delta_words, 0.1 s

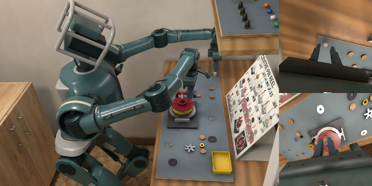R 146 834 1049, 0 100 0, -31 0 -95, 16. L 329 907 1364, 0 100 -1, -12 -1 -99, 33. Base. Camera 976, -7 60 79, 99 11 0

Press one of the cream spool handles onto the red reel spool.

R near 1 tipaway 0 close 7 L right 0 B500500500
